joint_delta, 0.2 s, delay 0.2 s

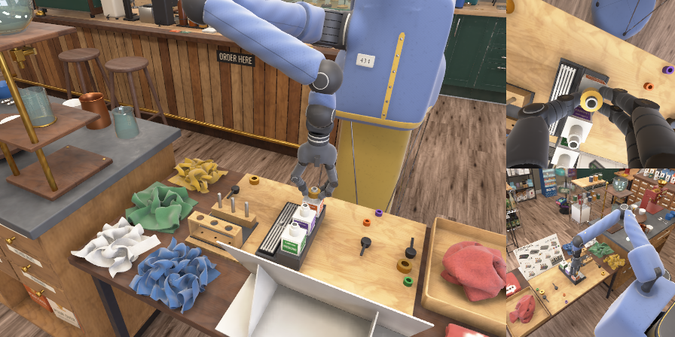R joints 109 27 -114 120 -68 8 71, 632 -65 135, -2 1 -100, -32 95 2, 26, tips 0 -26 176, 15 23 177, -15 22 178. Torso joints 644. Base. Camera 1486 165 803, -74 -38 -56, -45 89 -1

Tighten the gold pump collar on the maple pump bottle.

R477513531507477481953484t500522491i500485495m500483494 B500500500
